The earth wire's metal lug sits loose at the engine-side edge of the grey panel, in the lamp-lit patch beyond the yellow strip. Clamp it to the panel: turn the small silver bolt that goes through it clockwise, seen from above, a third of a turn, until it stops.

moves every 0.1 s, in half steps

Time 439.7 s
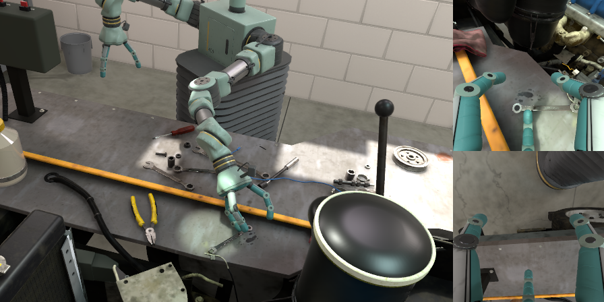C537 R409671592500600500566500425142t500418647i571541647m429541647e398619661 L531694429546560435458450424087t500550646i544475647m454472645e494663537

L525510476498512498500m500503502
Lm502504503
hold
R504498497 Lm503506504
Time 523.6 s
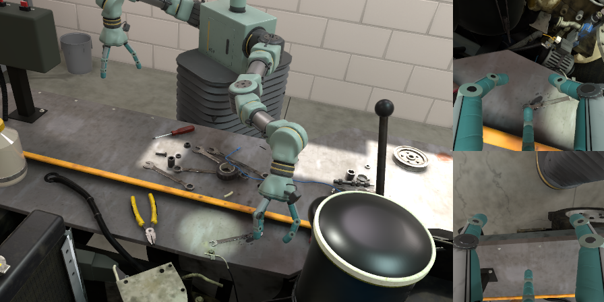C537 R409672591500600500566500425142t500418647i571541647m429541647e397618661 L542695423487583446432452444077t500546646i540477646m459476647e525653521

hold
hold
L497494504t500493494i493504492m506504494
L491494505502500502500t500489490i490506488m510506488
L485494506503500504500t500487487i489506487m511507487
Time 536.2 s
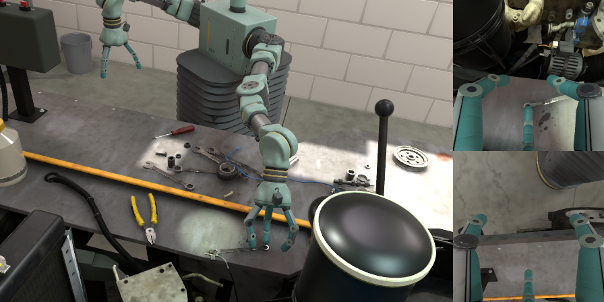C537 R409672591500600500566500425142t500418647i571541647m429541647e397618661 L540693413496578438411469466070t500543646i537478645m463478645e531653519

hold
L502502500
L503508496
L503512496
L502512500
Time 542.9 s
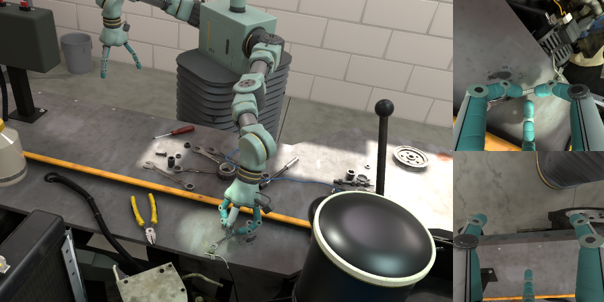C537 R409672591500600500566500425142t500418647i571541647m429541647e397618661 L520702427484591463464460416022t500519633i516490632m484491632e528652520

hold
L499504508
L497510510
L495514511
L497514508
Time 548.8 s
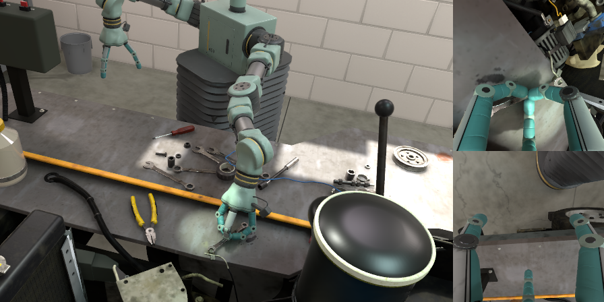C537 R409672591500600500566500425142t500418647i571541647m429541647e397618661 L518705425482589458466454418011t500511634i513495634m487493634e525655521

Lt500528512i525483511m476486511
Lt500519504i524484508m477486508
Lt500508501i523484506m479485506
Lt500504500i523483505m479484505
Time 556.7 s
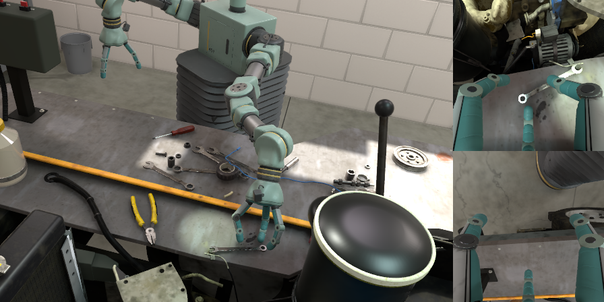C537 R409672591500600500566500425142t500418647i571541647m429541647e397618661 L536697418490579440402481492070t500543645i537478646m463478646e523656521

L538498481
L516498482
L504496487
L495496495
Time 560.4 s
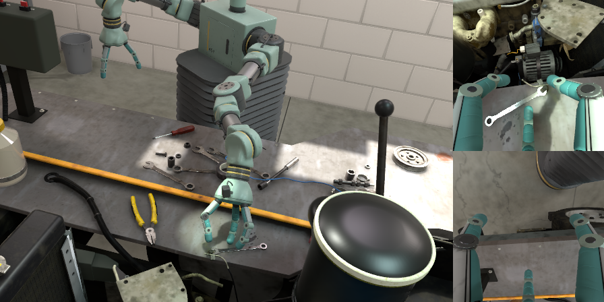C537 R409672591500600500566500425142t500418647i571541647m429541647e397618661 L516695415489572431403476490070t500543645i537478646m463478646e512658526

L560492528480472513500
L564494526480470515500
L565494522480468515500
L565494518478468515500
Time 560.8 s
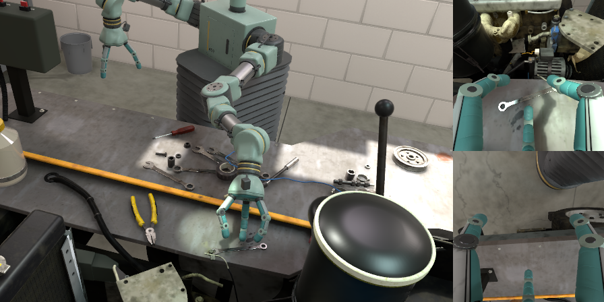C537 R409672591500600500566500425142t500418647i571541647m429541647e397618661 L525694419495564423408468479070t500543645i537478646m463478646e504663530

L562496514480470515500
L558496510480472513500
L551498503485478510500
L540500499489484508500
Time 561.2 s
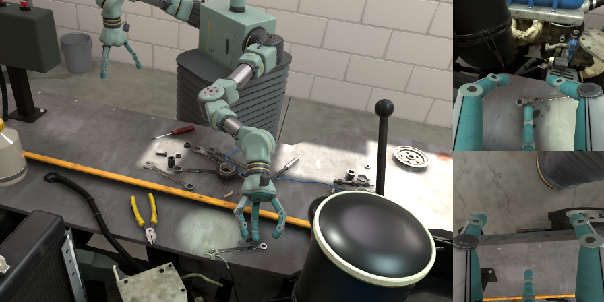C537 R409672591500600500566500425142t500418647i571541647m429541647e397618661 L536694420505554416416457468070t500543645i537478646m463478646e502668532

L527500492
L515500490
L508498485498504500500
L504496483500510500500
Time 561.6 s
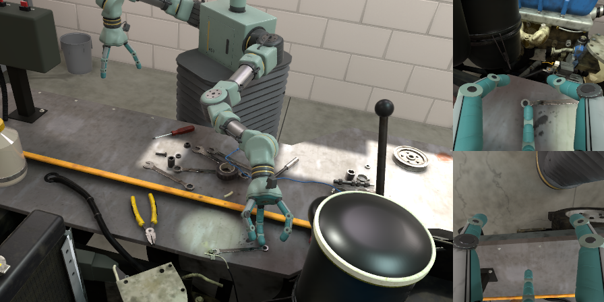C537 R409672591500600500566500425142t500418647i571541647m429541647e397618661 L540694418507552415418454466069t500543645i537478646m463479646e505669531

L503496490500510500500
L501496496
Lm499499500
hold
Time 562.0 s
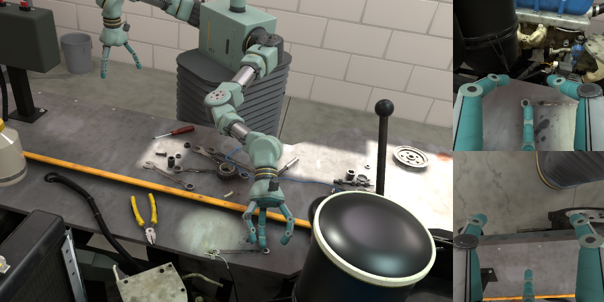C537 R409672591500600500566500425142t500418647i571541647m429541647e397618661 L540695416503552415416454470069t500543645i537478646m464479646e507669530

hold
Lm498499500
hold
L500496502
L500498500
hold
L500498500
hold
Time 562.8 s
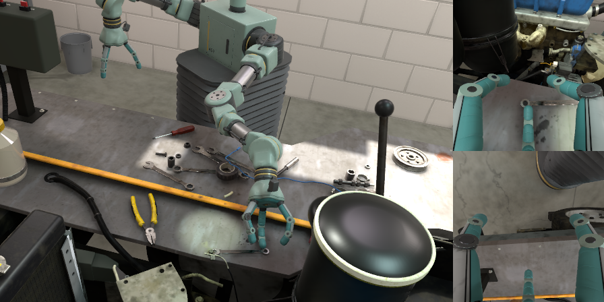C537 R409672591500600500566500425142t500418647i571541647m429541647e397618661 L540695416503552415416455470069t500543645i537478646m464479645e508669529

Lm497499500
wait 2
L502490502502500500500
L504486501506498499500
L505484493516492500500
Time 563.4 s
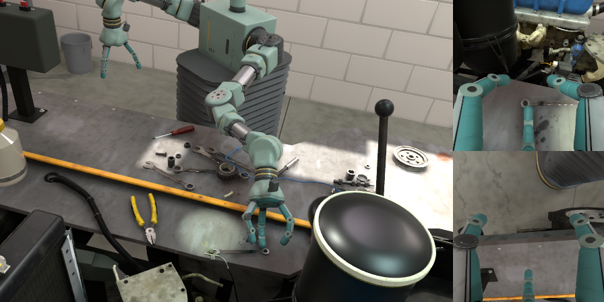C537 R409672591500600500566500425142t500418647i571541647m429541647e397618660 L540694416503553415416455469071t500543645i537478646m462478645e508668529

L508484485526488501500m500501500
L507486479533484502500m501501500
L507490479532484500500m502501500
L506494481528486500500
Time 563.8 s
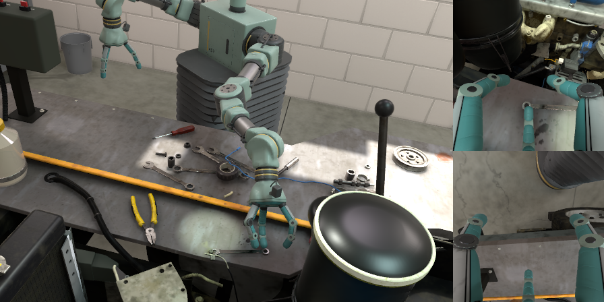C537 R409672591500600500566500425142t500418647i571541647m429541647e397618661 L541693412508566425419461456071t500543645i537478646m462479645e516659524

L506496487524488499500m501500500
L507500493
L506502497
hold
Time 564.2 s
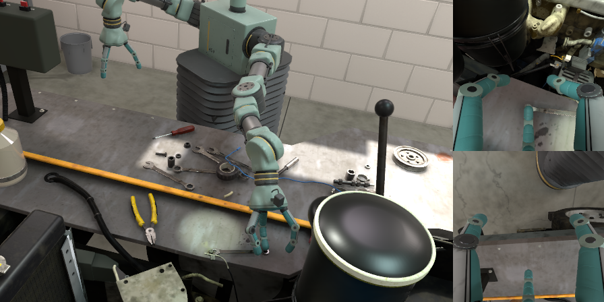C537 R409672591500600500566500425142t500418647i571541647m429541647e397618661 L542694410513574434422466448070t500543645i537478646m463479645e529654520

hold
hold
hold
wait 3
L501494508
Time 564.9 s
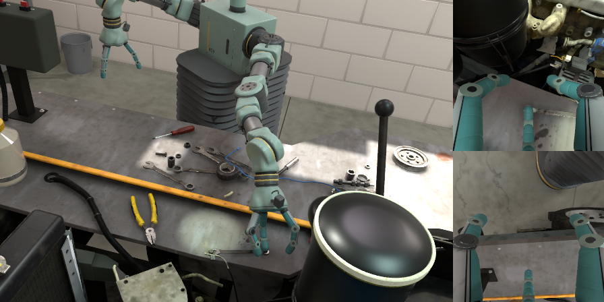C537 R409672591500600500566500425142t500418647i571541647m429541647e397618661 L542694410513574433422466448070t500543645i537478646m463479645e530654519

hold
hold
hold
L501500508500500502500
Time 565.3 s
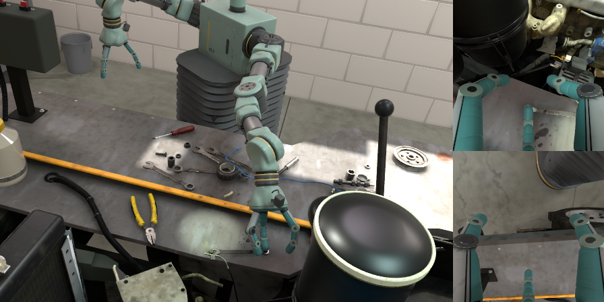C537 R409672591500600500566500425142t500418647i571541647m429541647e397618661 L542694410513574433422466448070t500543645i537478646m463479645e529654520

L501506510501500504500
L501508510
L501508508
L501504506
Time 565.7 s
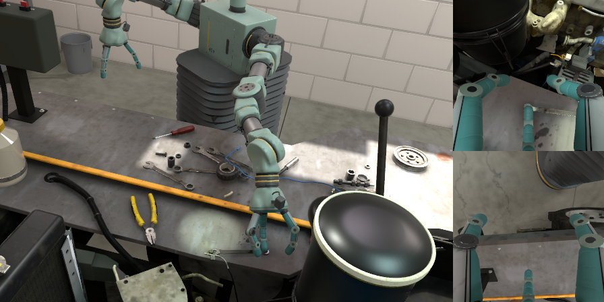C537 R409672591500600500566500425142t500418647i571541647m429541647e397618661 L542696410511574434422465448070t500543645i537478646m463479645e529655520

L501502506
L504500512500494500500
L502500518500488500500
L502498530500480500500
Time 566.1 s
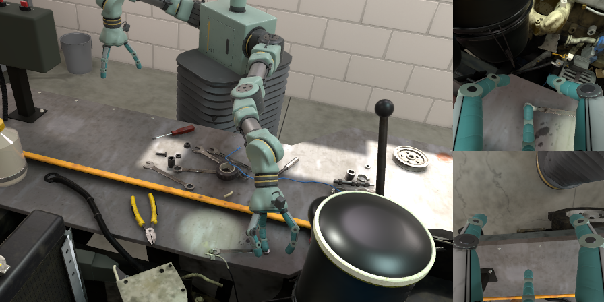C537 R409672591500600500566500425142t500418647i571541647m429541647e397618661 L543696411514574434424465445068t500543645i537478646m465480645e527656520

L499498538502472502500
L496498547502464502500m497498501
L495498553504456501500
L491498556504452501500m496497501
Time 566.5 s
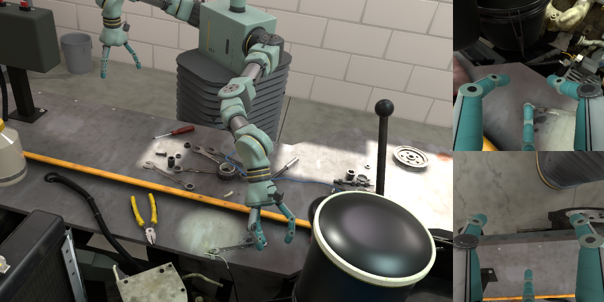C537 R409672591500600500566500425142t500418647i571541647m429541647e397618661 L542696419526575440438465430068t500543645i537478646m465480645e518659523

L488498558504450501500
L483498557504450501500
L481498555504452501500m495497500
L479498553502452502500
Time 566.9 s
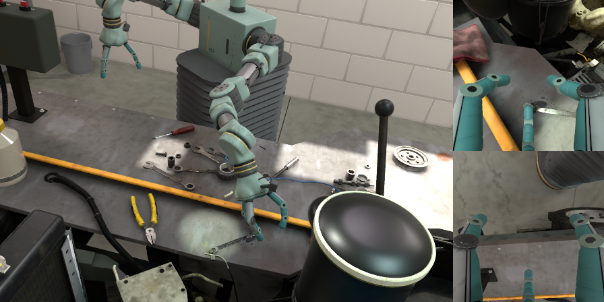C537 R409672591500600500566500425142t500418647i571541647m429541647e397618660 L540696427539577449457466416069t500543645i537478646m464479645e512660526

L476498550502454502500
L474498546500458500500m495497501
L477498539500464500500
L482500531500472500500
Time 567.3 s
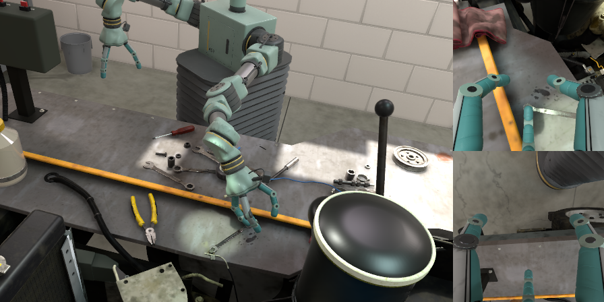C537 R409672591500600500566500425142t500418647i571541647m429541647e397618660 L537696434549578460479467408070t500543645i537478646m463478645e509660527

L488500520500482500500
L496500513500490500500
hold
hold
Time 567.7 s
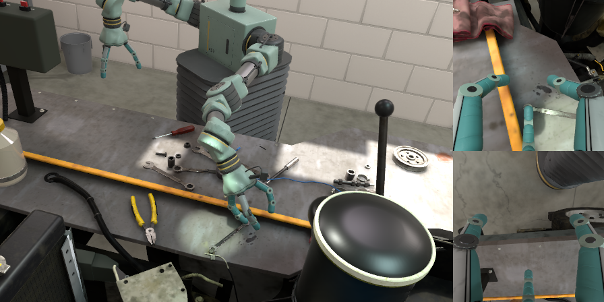C537 R409672591500600500566500425142t500418647i571541647m429541647e397618660 L535696436552578465487466407070t500543645i537478646m463479645e510660527

hold
L491500511498490502500
L483500520494480503500
L474500530491472505500
L470500534487468506500
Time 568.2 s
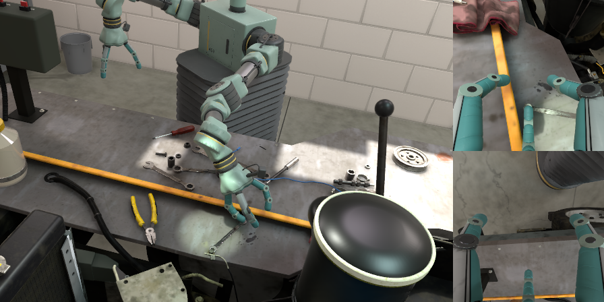C537 R409672591500600500566500425142t500418647i571541647m429541647e397618661 L533696439554578467496464407070t500543645i537478646m463479645e509659527

L469500536485466506500
L468500534483466506500
L471500528483470506500
L475500522484474504500
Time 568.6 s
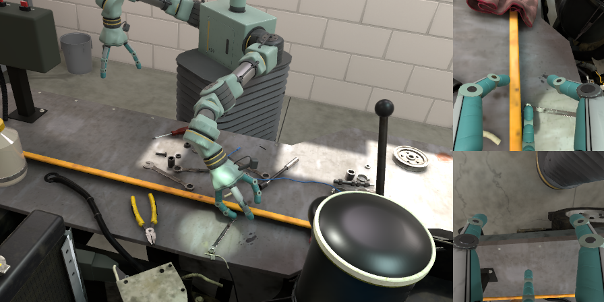C537 R409672591500600500566500425142t500418647i571541647m429541647e397618660 L528696443557577471512457411070t500543645i537478646m463479645e504661530

L483500512490482503500
L491500507494490501500m496497501
hold
L500500502
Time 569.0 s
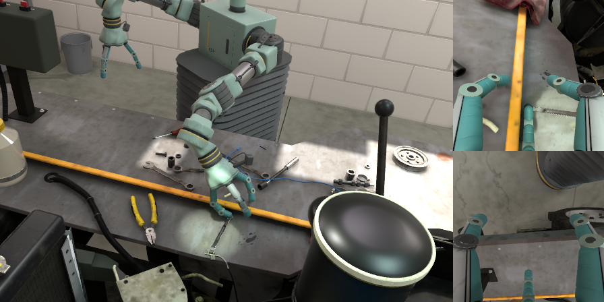C537 R409672591500600500566500425142t500418647i571541647m429541647e397618660 L525696445558576472522452415070t500543645i537478646m463479646e504661530

hold
hold
hold
L508500501500504500500
